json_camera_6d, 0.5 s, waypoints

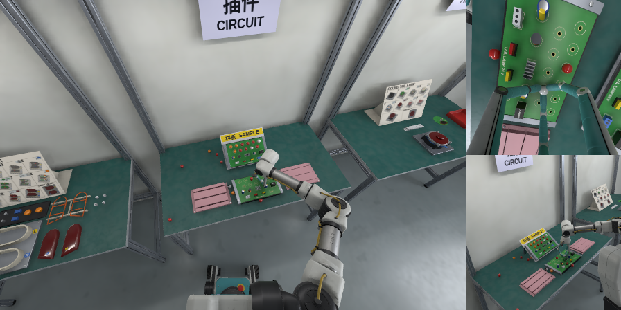R 188 168 1220, 0 52 85, 0 -85 52, 12, tips 0 -11 198, 11 7 198, -12 7 198. Base. Camera 1882, 0 -59 -81
{"arm": {"position": [0.188, 0.168, 1.220], "rotation": [-1.000, 0.001, 0.004, 0.002, -0.855, 0.519], "gripper": 0.012, "thumb": [0.000, -0.011, 0.198], "index": [0.011, 0.007, 0.198], "middle": [-0.012, 0.007, 0.198]}, "base": [0.000, 0.000, 0.000]}

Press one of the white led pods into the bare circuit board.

{"arm": {"position": [0.189, 0.173, 1.227], "rotation": [-1.000, 0.002, 0.005, 0.002, -0.852, 0.523], "gripper": 0.043, "thumb": [0.000, 0.020, 0.183], "index": [-0.028, -0.016, 0.176], "middle": [0.027, -0.016, 0.176]}, "base": [0.000, 0.000, 0.000]}
